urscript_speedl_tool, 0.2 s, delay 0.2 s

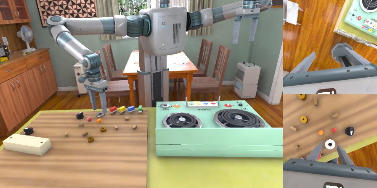R -248 461 879, 0 100 0, -81 0 59, 64. L 572 177 1095, 0 100 0, -89 0 -46, 128. Base. Camera 507, -2 40 92, 100 5 0

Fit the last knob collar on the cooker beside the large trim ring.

speedl(in_tool([-0.002, -0.002, 0.022, 0.00, 0.00, 0.00]), a=5) # right
rq_move(127) # right
speedl(in_tool([0.000, 0.000, 0.000, 0.00, 0.00, 0.00]), a=5) # left
rq_move(0) # left
set_base([0.000, 0.000, 0.00])
